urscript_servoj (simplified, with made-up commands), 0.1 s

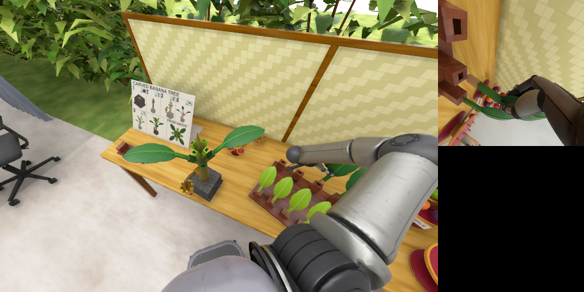R joints 139 66 -9 104 50 92 -104, 264 -560 194, -77 -47 -43, 52 -85 0, 4, tips 13 28 105, 18 45 106, 4 46 105, -10 48 102. Torso joints 836. Base. Camera 123 -25 742, 59 -18 -79, -29 -96 0
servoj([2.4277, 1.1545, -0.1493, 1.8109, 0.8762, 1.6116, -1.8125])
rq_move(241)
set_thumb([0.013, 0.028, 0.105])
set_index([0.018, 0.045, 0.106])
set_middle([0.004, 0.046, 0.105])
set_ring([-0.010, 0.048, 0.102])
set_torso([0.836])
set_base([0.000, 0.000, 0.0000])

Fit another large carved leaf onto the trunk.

servoj([2.4909, 1.1492, -0.2207, 1.8512, 0.8501, 1.5565, -1.8409])
rq_move(255)
set_thumb([0.013, 0.033, 0.104])
set_index([0.018, 0.042, 0.106])
set_middle([0.004, 0.046, 0.104])
set_base([0.000, 0.000, 0.0001])
